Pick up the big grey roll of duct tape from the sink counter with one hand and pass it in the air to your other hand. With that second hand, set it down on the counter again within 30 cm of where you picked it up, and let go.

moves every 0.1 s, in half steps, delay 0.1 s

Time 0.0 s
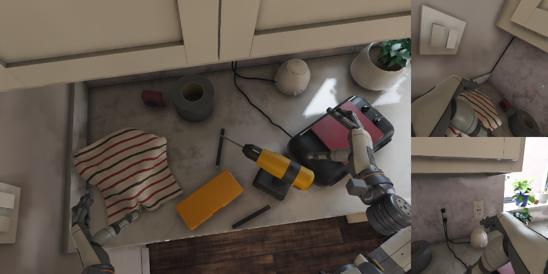C569 R567653311450568554543466583096t515488623i521606624m504606625r487607622l472604602e637668263 L445652269532548582593499464096t515512623i521394624m504394625r487393622l472396602e432686191

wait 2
Li501500500r500511501l500502501
Li502500500m501500500r500542494l502524507
Li502500500m502500500r502563467l506554496
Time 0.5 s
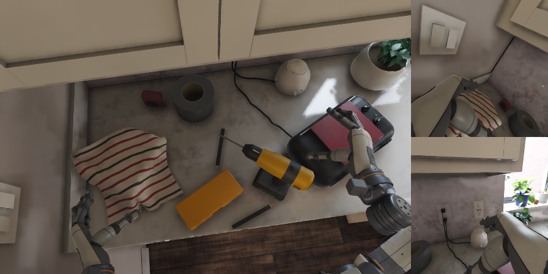C569 R567653311450568554543466583096t515488623i521606624m504606625r487607622l472604602e637668263 L445652269532548582593499464096t515512623i521394624m504394625r487396622l472396603e432686191

Lr503551448l507561468
Ll505539455
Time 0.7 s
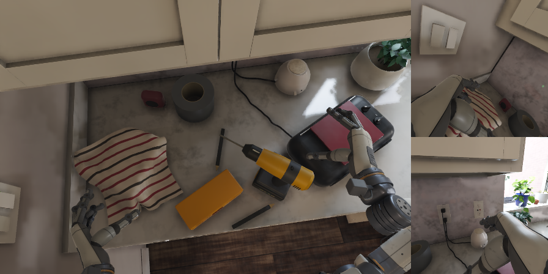C569 R567653311450568554543466583096t515488623i521606624m504606625r487607622l472604602e637668263 L445652269532548582593499464096t515512623i523395624m505394625r488450603l476437606e432686191

Ll501511465
Ll500500486
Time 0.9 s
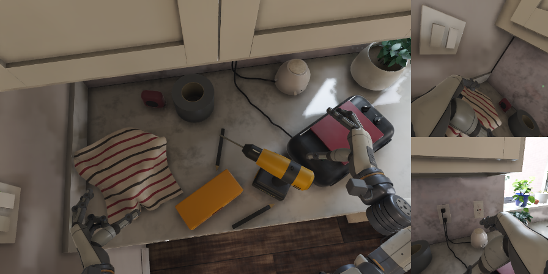C569 R567653311450568554543466583096t515488623i521606624m504606625r487607622l472604602e637668263 L445652269532548582593499464096t515512623i523394624m506394625r490460575l479462577e432686191

Lr500499495l501500495
R500496500 L500496500l501499496
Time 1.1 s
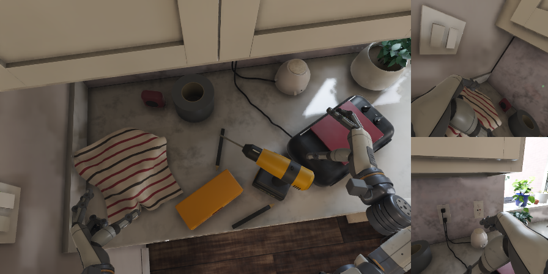C569 R567654311450568554543466583096t515488623i521606624m504606625r487607622l472604602e637668263 L445652269532548582593499464096t515512623i523394624m506394625r490461570l478462563e432686191

R500488500e500488500 L500488500r500500498l501500498e500488500
R500474500e500474500 L500474500r500500499l500500499e501474498
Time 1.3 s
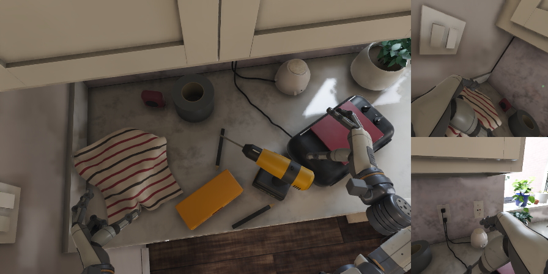C569 R567653311450568554543466583096t515488623i521606624m504606625r487607622l472604602e637668263 L445651269532548582593499464096t515512623i523394624m506394625r490460567l479462561e432686191

R500462500e500462500 L500464500l500500499e500462500
R500454500e497456501 L500454500e500456506
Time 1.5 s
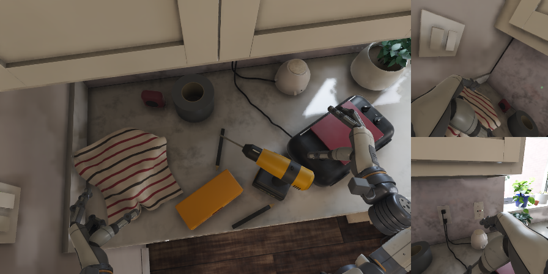C569 R567650311450568554543466583096t515488623i521606624m504606625r487607622l472604602e637665263 L445648269532548582593499464096t515512623i523394624m506394625r490460567l479462561e432683191

R500452500e497454501 L500452500e499454508
R500454500e500456500 L500452500e500456506
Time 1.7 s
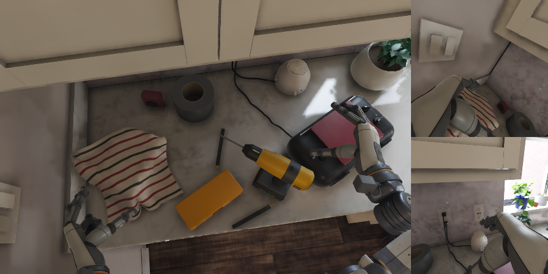C569 R567645311450568554543466583096t515488623i521606624m504606625r487607622l472604602e637660263 L445643269532548582593499464096t515512623i523394624m506394625r490460566l479461560e432679192

R500456500e500456500 L500456500e499456502
R500456500e500456500 L500456500e500456500
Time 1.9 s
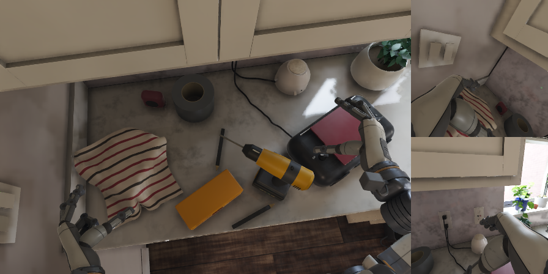C569 R567640311450568554543466583096t515488623i521606624m504606625r487607622l472604602e636655263 L445638269532548582593499464096t515512623i523394624m506394625r490460566l479461559e432674193

R500456500e500456500 L500456500e500456500
R500458500e500458500 L500456500e501456498
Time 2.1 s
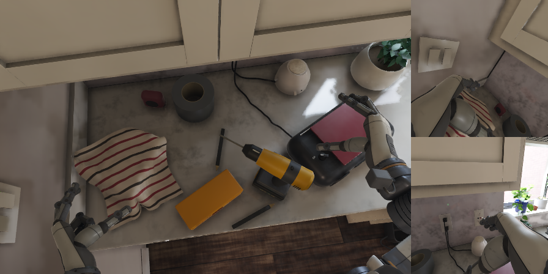C569 R567634311450568554543466583096t515488623i521606624m504606625r487607622l472604602e636648263 L445632269532548582593499464096t515512623i523394624m506394625r490460566l479461559e432666193

R500460500e500460500 L500460500e501460498
R500460500e500460500 L500460500e500462500
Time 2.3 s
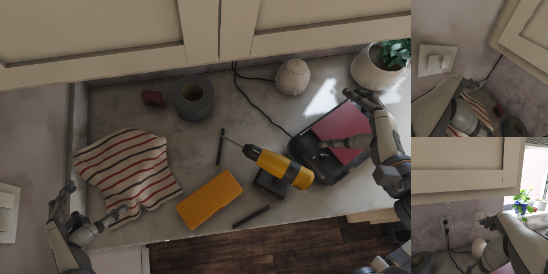C569 R567630311450568554543466583096t515488623i521606624m504606625r487607622l472604602e636646263 L445628269532548582593499464096t515512623i523394624m506394625r490460566l479461559e432664193

R500460500e500460500 L500462500e501460498
R500460500e500460500 L500460500e501460498
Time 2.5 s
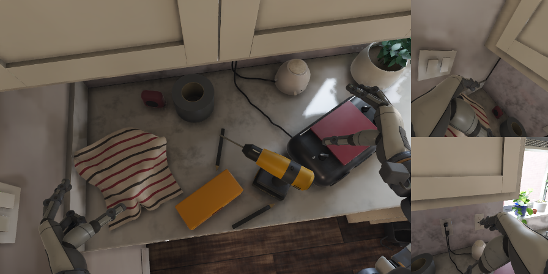C569 R567626311450568554543466583096t515488623i521606624m504606625r487607622l472604602e636641263 L445624269532548582593499464096t515512623i523394624m506394625r490460566l479461559e432660193

R500462500e500462500 L500462500e500462500
R500462500e500462500 L500460500e499462502
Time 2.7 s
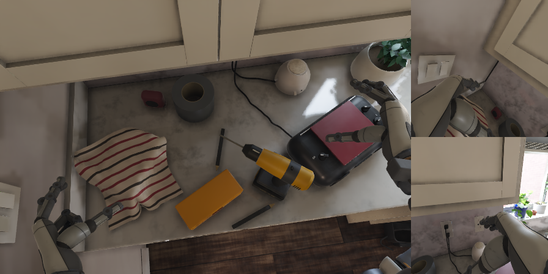C569 R567622311450568554543466583096t515488623i521606624m504606625r487607622l472604602e636637263 L445620269532548582593499464096t515512623i523394624m506394625r490460566l479461559e432655192

R500464500e502462501 L500464500e501462498
R500470500e505464498 L500470500e501464485
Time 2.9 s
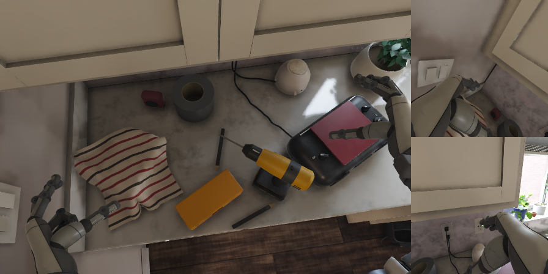C569 R567618311450568554543466583096t515488623i521606624m504606625r487607622l472604602e636633263 L445616269532548582593499464096t515512623i523394624m506394625r490460566l479461559e432651193

R500482500e505476498 L500482500e502474484
hold
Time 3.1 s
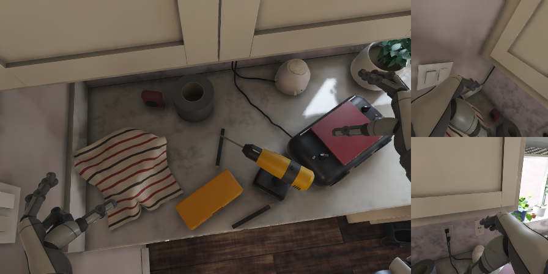C569 R567614311450568554543466583096t515488623i521606624m504606625r487607622l472604602e637628263 L445612269532548582593499464096t515512623i523394624m506394625r490460566l479461559e432646190

hold
hold
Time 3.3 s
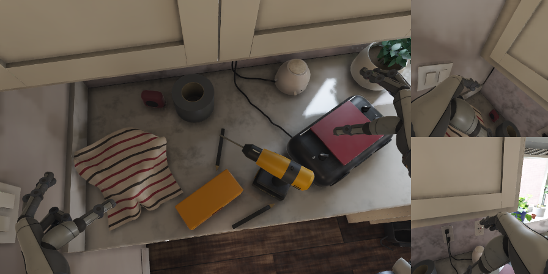C569 R567613310450568554543466583096t515488623i521606624m504606625r487607622l472604602e637628263 L445611269532548582593499464096t515512623i523394624m506394625r490460566l479461559e432646190

hold
R495506502499498502500 L505504515499504504500t500497501i500504501m500503500
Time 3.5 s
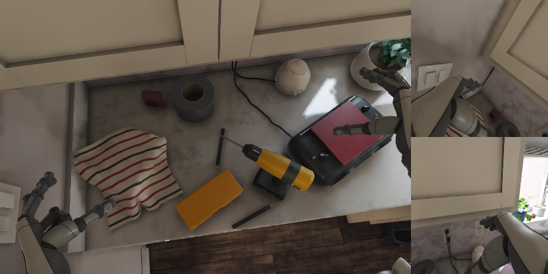C569 R567613311450568554543466583096t515488623i521606624m504606625r487607622l472604602e637628263 L445611269532548582593499464096t515512623i523394624m506394625r490460566l479461559e432646190

R489514507500496504500 L511512532495508509500t500490501i500508501m500510500
R482524513501494509500 L519524552492514514500t500492501m500505500
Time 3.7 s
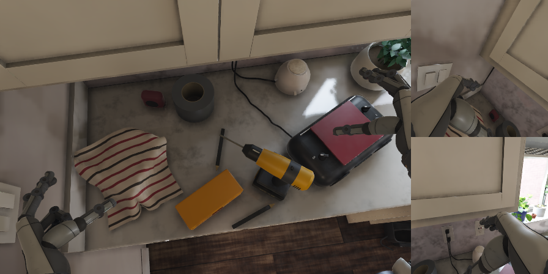C569 R566614311449567554543466584096t515488623i521606624m504606625r487607622l472604602e637628263 L445612270532549581593500463096t515512623i523396625m506394625r490460566l479461559e432646191

R475528514502494511500 L525532565491520518500t500494500i501505500m500505500
R470536517502490511500 L530538573490524520500t500496501m500503500
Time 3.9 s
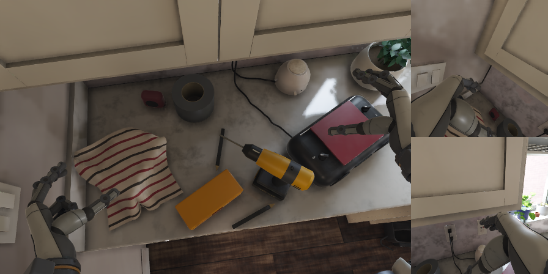C569 R564616312446566553542467584096t515488623i521606624m504606625r487607622l472604602e638630263 L447614276533553578591504459088t515504624i523402625m506401625r490460566l479461559e432646194

R466542521504486512500 L529542575492524522500t500485502i500508501m500509500r500500498l500499498
R466546523506484513500 L531546576493526523500t500499500i500501500m500502500r499500500l500499500
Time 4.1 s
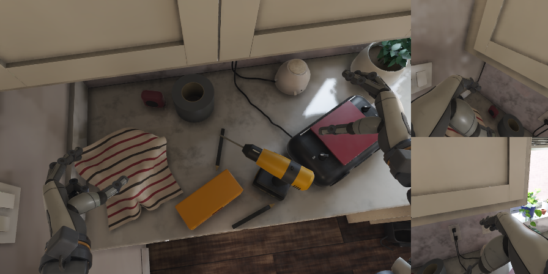C569 R561620313442563551541468585096t515488623i521606624m504606625r487607622l472604602e638632264 L450618283536558573586508450084t515502624i524404625m506402625r490460566l479461559e432646199

R466546523508482512500 L531550576493526523500t500503499i500499500r500500501l500500501
R467542524510482508500 L528552573496526522500r500500501
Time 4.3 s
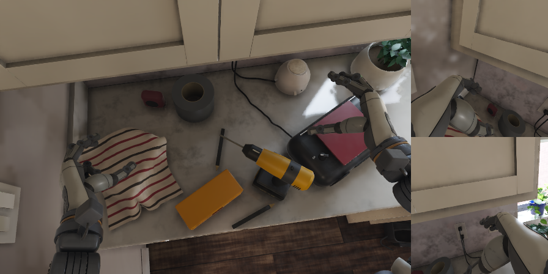C569 R556626316434558548536468588096t515488623i521606624m504606625r487607622l472604602e640638264 L455625293538565566578516440075t515497625i524407626m506406625r490460565l479460559e432648206

R471540525512482507500 L530552569496526522500
R474538522513480505500 L528554566498526523500
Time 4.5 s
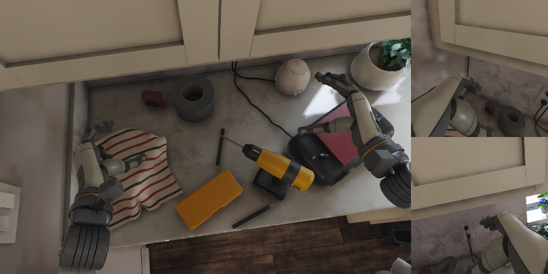C569 R552630319429554546531465589096t515488623i521606624m504606625r487607622l472604602e641641264 L458631301539569561570521432082t515501624i524405626m506405625r490460566l479461560e432649211

R477536521512480502500 L528556566500528523500
R480530520513480500500 L527558564500528523500
